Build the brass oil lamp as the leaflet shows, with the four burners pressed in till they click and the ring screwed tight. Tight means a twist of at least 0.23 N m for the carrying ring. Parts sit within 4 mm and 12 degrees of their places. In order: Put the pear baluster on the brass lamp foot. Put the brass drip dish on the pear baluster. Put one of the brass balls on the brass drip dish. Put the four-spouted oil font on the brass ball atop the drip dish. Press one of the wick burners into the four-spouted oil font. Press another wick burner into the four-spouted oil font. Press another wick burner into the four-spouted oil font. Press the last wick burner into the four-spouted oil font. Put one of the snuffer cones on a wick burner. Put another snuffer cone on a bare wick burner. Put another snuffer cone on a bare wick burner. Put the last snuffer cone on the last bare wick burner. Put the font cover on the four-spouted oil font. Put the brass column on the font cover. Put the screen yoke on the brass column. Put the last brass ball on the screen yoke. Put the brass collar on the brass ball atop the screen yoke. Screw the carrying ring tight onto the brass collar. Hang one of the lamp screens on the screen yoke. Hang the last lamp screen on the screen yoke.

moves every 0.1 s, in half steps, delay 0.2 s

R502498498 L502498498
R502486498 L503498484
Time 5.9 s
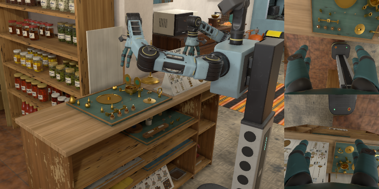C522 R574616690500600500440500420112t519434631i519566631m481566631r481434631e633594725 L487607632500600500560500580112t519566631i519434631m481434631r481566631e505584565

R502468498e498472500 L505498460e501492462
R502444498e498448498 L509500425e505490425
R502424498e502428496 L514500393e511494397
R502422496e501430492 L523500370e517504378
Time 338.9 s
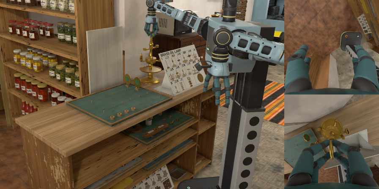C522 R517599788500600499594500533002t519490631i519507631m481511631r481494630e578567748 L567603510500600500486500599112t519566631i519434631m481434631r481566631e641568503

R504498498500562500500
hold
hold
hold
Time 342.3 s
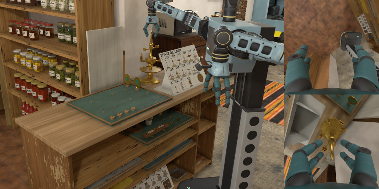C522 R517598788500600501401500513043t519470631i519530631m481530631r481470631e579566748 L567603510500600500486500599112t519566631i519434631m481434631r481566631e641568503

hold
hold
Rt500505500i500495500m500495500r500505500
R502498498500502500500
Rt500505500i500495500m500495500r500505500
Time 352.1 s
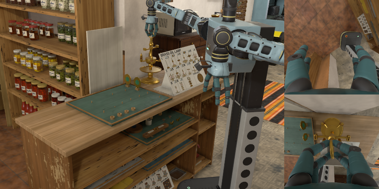C522 R517599788500600499571501570001t518490630i519508630m481513631r481495630e579566748 L567603510500600500486500599112t519566631i519434631m481434631r481566631e641568503

R506496498500624498500
R506496498502600500500
R506496496502564500500
hold
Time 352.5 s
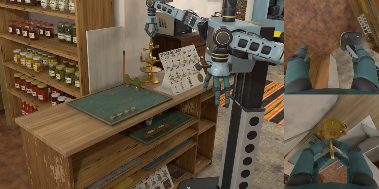C522 R517599788500600499600500496001t518490630i519508630m481513631r481494630e579565748 L567603510500600500486500599112t519566631i519434631m481434631r481566631e641568504

hold
hold
hold
hold
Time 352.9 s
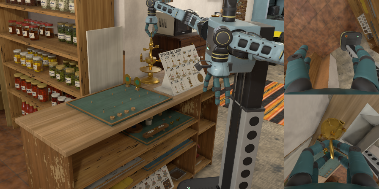C522 R517599788500600499598500481001t518490630i519508630m481512631r481494630e579565748 L567603510500600500486500599112t519566631i519434631m481434631r481566631e641568504

R506496498500496500500t500507497i500490495m500489495r500510495
R504496498500492500500t500501500i500501500m500501500r500501500
R504498498500488500500t500498500i500502500m500502500r500498500
R504498500500486500500t500496500i500504500m500504500r500497500
R504498500500480500500t500489500i500511500m500510500r500487500
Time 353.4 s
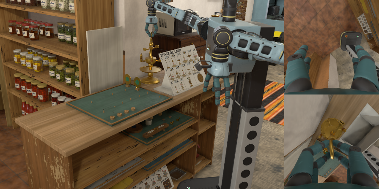C522 R517599788500600499599500484005t518488631i519510630m481514631r481492631e579565748 L567603510500600500486500599112t519566631i519434631m481434631r481566631e641568504

R502498500500474500500t500481500i500520500m500516500r500476499
R502498500500464500500t500486500m500513500
R502500500500452500500i500511500r500488500
R502500498500424502500r500497500
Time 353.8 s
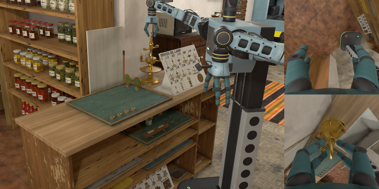C522 R517599788500600499600500494033t518474631i519523631m481525631r481476631e578565748 L567603510500600500486500599112t519566631i519434631m481434631r481566631e641568503

R502498498500396502500
R502498498500374502500
R502498500500364500500
R502498500500362500500
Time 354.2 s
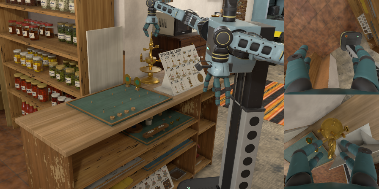C522 R517599788500600499589501545043t518470631i519530631m481530631r481469631e578565748 L567603510500600500486500599112t519566631i519434631m481434631r481566631e641568503

R502498500500360500500
R502498498500360502500
R502498498500360502500
R502498498500360502500
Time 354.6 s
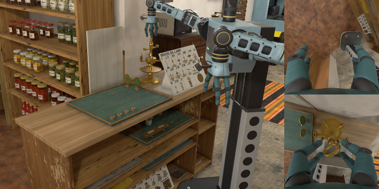C522 R517599788501600499532501595043t518470631i519530631m481530631r481469631e578566748 L567603510500600500486500599112t519566631i519434631m481434631r481566631e641568503

R502498500500360500500
R502500500500360500500
R502500500500358500500
R502500498500358500500
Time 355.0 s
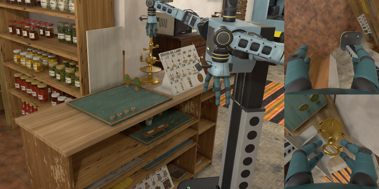C522 R517599788501600500457500590043t518470631i519530631m481530631r481469631e578565748 L567603510500600500486500599112t519566631i519434631m481434631r481566631e641568503

R502498498500362500500
R504498498500380500500
R504498500500404502500
R504498500500438500500
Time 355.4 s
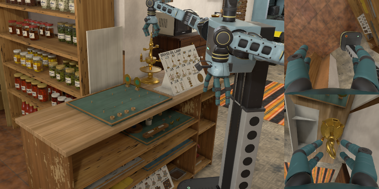C522 R517599788501600500407500536043t518470631i519530631m481530631r481469631e579565748 L567603510500600500486500599112t519566631i519434631m481434631r481566631e641568503

R502498500500468500500
hold
hold
hold
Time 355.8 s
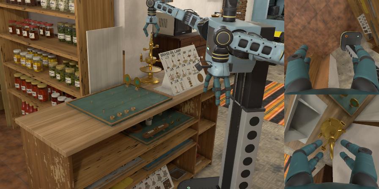C522 R517599788500600500400500509043t518470631i519530631m481530631r481469631e579565748 L567603510500600500486500599112t519566631i519434631m481434631r481566631e641568503

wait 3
R502500500
hold
hold
R502500500t500505500i500496500m500495500r500504500
R502500500500502500500
Ri500496500m500495500r500504500
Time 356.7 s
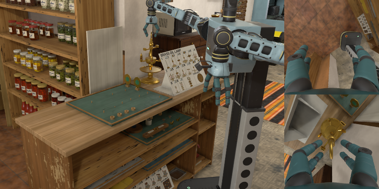C522 R517599788500600500400500509042t518471631i519529631m481529631r481470631e579565748 L567603510500600500486500599112t519566631i519434631m481434631r481566631e641568503

R502498500500504500500t500504500i500496500m500495500r500504500
Rt500504500i500496500m500495500r500504500
R502498498t500504500i500496500m500495500r500504500
R502498498500502500500t500504500i500496500m500495500r500504500
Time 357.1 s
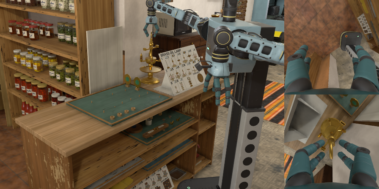C522 R517599788500600500401500511031t518477631i519524631m481523631r481475631e578565748 L567603510500600500486500599112t519566631i519434631m481434631r481566631e641568503

R502498498500504500500t500504500i500496500m500495500r500504500
R502498498500508500500t500504500i500496500m500495500r500504500
R502500498500514502500t500504500i500496500m500495500r500504500
R502500500500524502500t500504500i500496500m500495500r500504500
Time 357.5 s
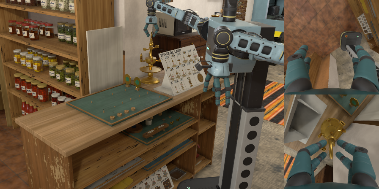C522 R517599788501600500401501513021t518482631i519520631m481517631r481479631e578565748 L567603510500600500486500599112t519566631i519434631m481434631r481566631e641568503

R504500500500540500500t500504500i500496500m500495500r500504500
R504500500500572500500t500504500i500496500m500495500r500504500
R502500500500604500500t500499500i500496501m500499500r500504501
R502500500500628500500i500496501r500504501
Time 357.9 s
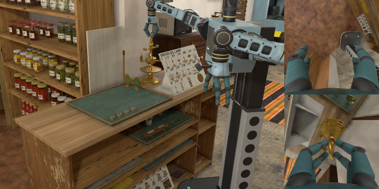C522 R517599788500600500405500532013t518486631i519515631m481513631r481484631e579565748 L567603510500600500486500599112t519566631i519434631m481434631r481566631e641568503

R502498500500640500500i500496500r500504500
R502498498500644500500i500495500r500505500
R502498498500646500500i500494500r500506500
R502498498500646500500i500495500m500499499
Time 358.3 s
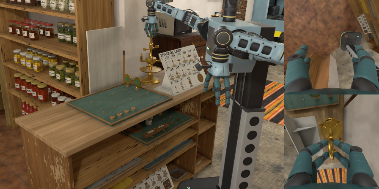C522 R517599788501600500451500587011t518484631i519510631m481514632r481489631e578565748 L567603510500600500486500599112t519566631i519434631m481434631r481566631e641568503

R502498498500646500500i500495500r500505500
R502498498500646500500t500505498i500493496m500490496r500507496
R502500498500646500500t500511496i500486492m500481492r500514492
R502498500500646500500t500515494i500481488m500474488r500519488
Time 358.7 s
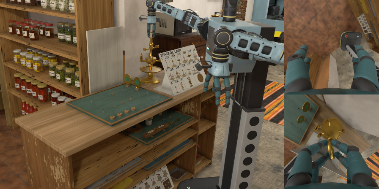C522 R517599788501600499520501598006t518483631i519506631m481515632r481493631e578565748 L567603510500600500486500599112t519566631i519434631m481434631r481566631e641568503

R502498498502646500500m500476488
R502498498502646500500
R502496498500642500500
R500496498500624500500
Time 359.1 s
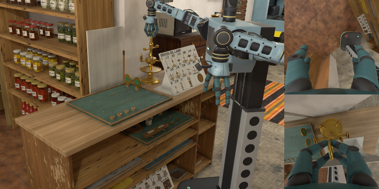C522 R517599788500600500590500545002t518486630i519504630m481512631r481495630e579565748 L567603510500600500486500599112t519566631i519434631m481434631r481566631e641568503

R500496498500600500500
R500498498500564500500
hold
hold
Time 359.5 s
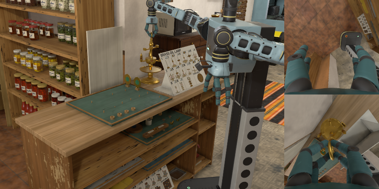C522 R517599788500600499599500490002t518486630i519504630m481512631r481495630e579565748 L568603510500600500486500599112t519566631i519434631m481434631r481566631e641568503

hold
hold
hold
R500496498500496500500t500507497i500490495m500488495r500510495
R500496498500494500500t500499500i500499500m500499500r500499500
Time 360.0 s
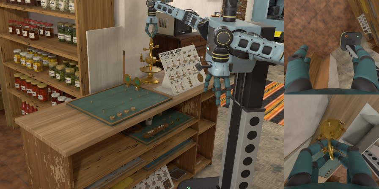C522 R517599788500600499598500480002t518486630i519504630m481512631r481495630e579565748 L568603510500600500486500599112t519566631i519434631m481434631r481566631e641568503

R500496498500490500500t500498500i500502500m500502500r500498500
R500496498502486502500t500496500i500504500m500504500r500496500
R502498498500478502500t500490500i500516499m500510499r500485500
R502498498500472500500t500485500i500526499m500517499r500478500
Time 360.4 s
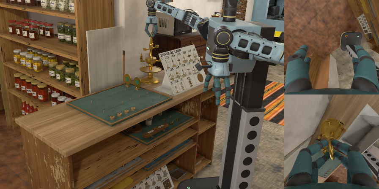C522 R517599788500600499599500484008t518484630i519508631m481515631r481492630e579565748 L567603510500600500486500599112t519566631i519434631m481434631r481566631e641568503

R502500498500464500500t500490501i500520500m500513500
R502500500500454500500i500510500m500507500r500489500
R502500500500424500500t500499500
R502498500500392500500
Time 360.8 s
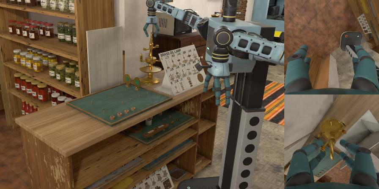C522 R517599788500600499600500499042t518471631i519529631m481529631r481473631e579565748 L567603510500600500486500599112t519566631i519434631m481434631r481566631e641568503

R502498498500368500500
R502498498500358500500
R504498498500354502500
R504498500500354502500
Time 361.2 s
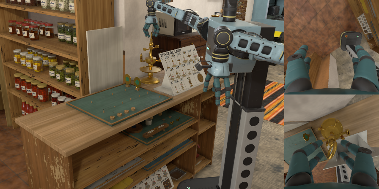C522 R517599788500600499584500554043t518470631i519530631m481530631r481470631e578565748 L567603510500600500486500599112t519566631i519434631m481434631r481566631e641568503

R504498500500352502500
R502498500500352500500
R502498498500352500500
R502498498500354500500
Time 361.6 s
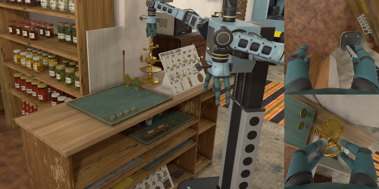C522 R517599788500600500518500598043t518470631i519530631m481530631r481470631e579565748 L567603510500600500486500599112t519566631i519434631m481434631r481566631e641568503

R502498498500354500500
R502498500500354500500
R502498500500354500500
R502500500500356500500
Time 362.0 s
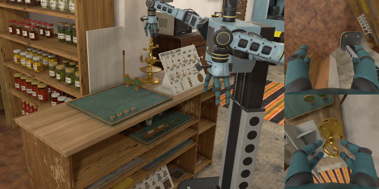C522 R517599788500600500433500574043t518470631i519530631m481530631r481470631e579565748 L567603510500600500486500599112t519566631i519434631m481434631r481566631e641568503

R502500498500374500500
R502498498500400500500
R502498498500436500500
hold
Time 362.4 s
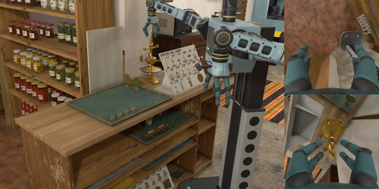C522 R517599788500600500401500512043t518470631i519530631m481530631r481470631e579564748 L567603510500600500486500599112t519566631i519434631m481434631r481566631e641568503

hold
hold
hold
hold
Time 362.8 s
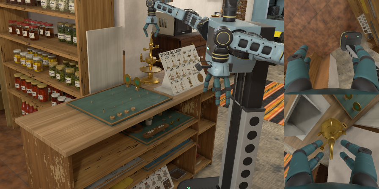C522 R517599788500600500400500497043t518470631i519530631m481530631r481470631e579564748 L567603510500600500486500599112t519566631i519434631m481434631r481566631e641568503

Rt500505500i500496500m500495500r500504500
R502498500500502500500
Ri500496500m500495500r500504500
R502498500500504500500t500504500i500496500m500495500r500504500
Rt500504500i500496500m500495500r500504500
R504498498500504500500t500504500i500496500m500495500r500504500
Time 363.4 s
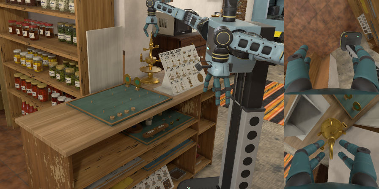C522 R517599788500600500400500498035t518475631i519526631m481525631r481474631e579565748 L567603510500600500486500599112t519566631i519434631m481434631r481566631e641568503

Rt500504500i500496500m500495500r500504500
R504498500500504500500t500504500i500496500m500495500r500504500
R502500500500508502500t500504500i500496500m500495500r500504500
R502500500500514502500t500504500i500496500m500495500r500504500
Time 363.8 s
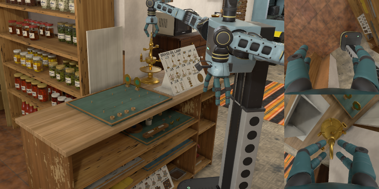C522 R517599788501600500400501500023t518481631i519521631m481518631r481479631e579564748 L567603510500600500486500599112t519566631i519434631m481434631r481566631e641568503

R502500498500524500500t500504500i500496500m500495500r500504500
R502500498500538500500t500504500i500496500m500495500r500504500
R502500498500568500500t500504500i500496500m500495500r500504500
R502500500500596500500t500502500i500496500m500500499r500504500
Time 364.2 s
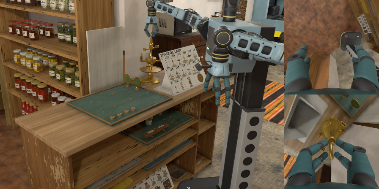C522 R517599788500600500401500512014t518486631i519516631m481513631r481484631e579564748 L567603510500600500486500599112t519566631i519434631m481434631r481566631e641568503

R502498500500618500500t500499500i500496500m500500499r500504500
R502498500500628500500i500496501m500501500r500504501
R502498500500632500500i500496500r500504500
R502500500500632500500i500495500r500504500
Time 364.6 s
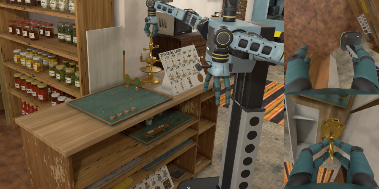C522 R517599788500600500418500557010t518486631i519512631m481514631r481488631e579564748 L567603510500600500486500599112t519566631i519434631m481434631r481566631e641568503

R502500500500632502500i500495500r500505500
R502498500500632502500i500495500r500505500
R502498500500634500500t500503499i500497499m500495498r500503499
R502498498500634500500t500509497i500490495m500486495r500510495
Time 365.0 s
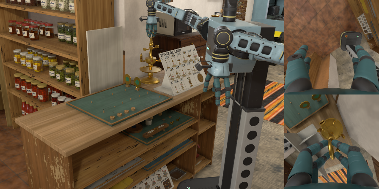C522 R517599788500600500486500599006t518485631i519507631m481515632r481493631e579564748 L567603510500600500486500599112t519566631i519434631m481434631r481566631e641568503

R502498498500634500500t500514494i500483490m500478490r500517490
R502498498500632500500t500515493i500481488m500476488r500519488
R502498498500632500500m500478489
R502498498500632500500
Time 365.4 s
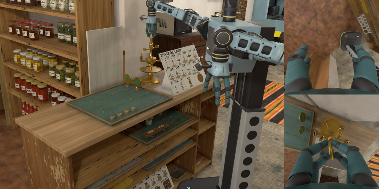C522 R517599788500600500556500583002t518487630i519505630m481513631r481495630e579564748 L567603510500600500486500599112t519566631i519434631m481434631r481566631e641568503

R502496498500632500500m500478489
R502496498500630500500i500481489
R502496498500616500500
R502496498500596500500
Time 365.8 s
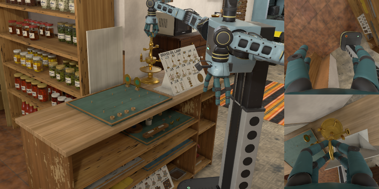C522 R517599788500600499594500533002t518487630i519505630m481513631r481495630e579564748 L567603510500600500486500599112t519566631i519434631m481434631r481566631e641568503

R502496498500562500500
hold
hold
hold
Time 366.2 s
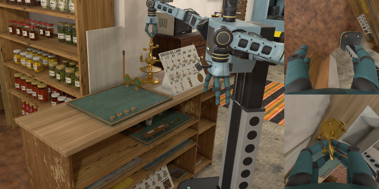C522 R517600788500600499598500482002t518487630i519505630m481513631r481495630e579564748 L567603510500600500486500599112t519566631i519434631m481434631r481566631e641568503

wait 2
R502496498502498502500t500507497i500490495m500488495r500510495
R502496498502494502500t500499500i500499500m500501500r500501500
R502494498500490500500t500498500i500502500m500502500r500498500
R502494498500486500500t500496500i500504500m500504500r500496500
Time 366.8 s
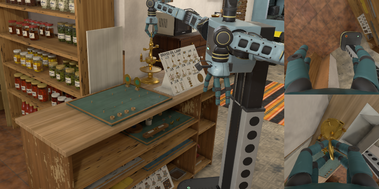C522 R517599788499600500598501481003t518487630i519506630m481513631r481494630e580564748 L567603510500600500486500599112t519566631i519434631m481434631r481566631e641568503

R502496498500480500500t500489501i500515500m500510500r500485500
R504498498500474500500t500485501i500525499m500516500r500477500
R504498500500466500500t500489500i500519500m500513500r500482500
R504498500500454500500i500510500m500507500
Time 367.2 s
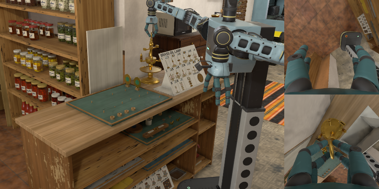C522 R517599788499600500599501490021t518479631i519516631m481520631r481485631e580564748 L567603510500600500486500599112t519566631i519434631m481434631r481566631e641568503

R502498500500424500500r500496500
R502498498500392500500
R502498498500368500500
R502498498500358500500
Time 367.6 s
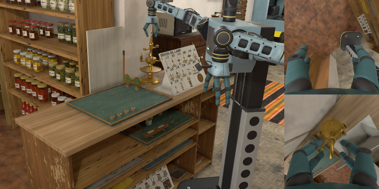C522 R517599788500600500598500520043t518471631i519530631m481530631r481471631e579564748 L567603510500600500486500599112t519566631i519434631m481434631r481566631e641568503

R502498500500354502500
R502498500500354502500
R502500500500354502500
R502500500502354500500
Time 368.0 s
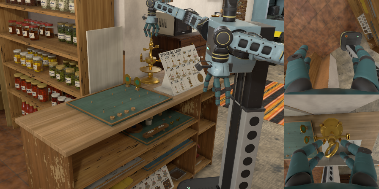C522 R517599788500600499564500577043t518471631i519530631m481530631r481470631e579564748 L567603510500600500486500599112t519566631i519434631m481434631r481566631e641568503

R502500500502354500500
R502498498500354500500
R502498498500354500500
R502498498500352500500
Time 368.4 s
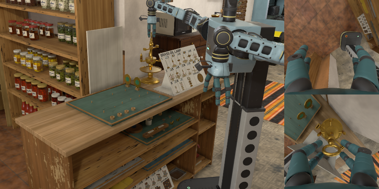C522 R517599788500600500478500598043t518471631i519530631m481530631r481470631e580564748 L567603510500600500486500599112t519566631i519434631m481434631r481566631e641568503

R502498500500352500500
R504498500500356500500
R504498500500376500500
R502498498500400500500
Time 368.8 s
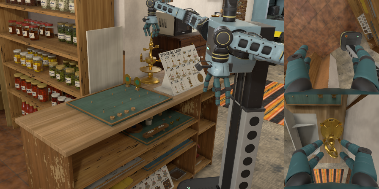C522 R517599788500600500414500551043t518471631i519530631m481530631r481470631e579564748 L567603510500600500486500599112t519566631i519434631m481434631r481566631e641568503

R502498498500436500500
hold
hold
hold
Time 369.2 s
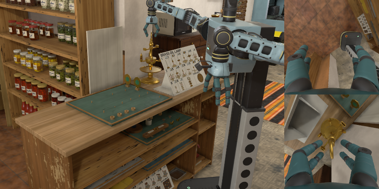C522 R517599788500600500400500500043t518471631i519530631m481530631r481470631e579564748 L567603510500600500486500599112t519566631i519434631m481434631r481566631e641568503

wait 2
Rt501504500i500495500m500494499r500505500
R502498500502502500500
R502498500502504500500t500504501i500495500m500495500
Rt500504500i500495500m500495500r500505500
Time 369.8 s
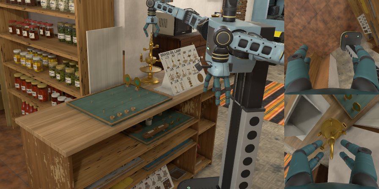C522 R517599788500600500400500498039t519472631i519528631m481527631r481472631e579564748 L567603510500600500486500599112t519566631i519434631m481434631r481566631e641568503

R502500498500504500500t500504500i500495500m500496500r500505500
Rt500505500i500495500m500495500r500505500
R502498498500504500500t500504500i500495500m500495500r500505500
R504498500500504500500t500505500i500495500m500496500r500504500
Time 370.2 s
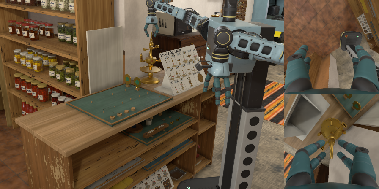C522 R517599788500600501400500500030t519477631i519523631m481522631r481477631e579564748 L567603510500600500486500599112t519566631i519434631m481434631r481566631e641568503

R504498500500508500500t500505500i500495500m500495500r500504500
R502498500500514500500t500505500i500495500m500495500r500504500
R502500500500524500500t500505500i500495500r500504500
R502500498500538502500t500505500i500495500m500495500r500504500
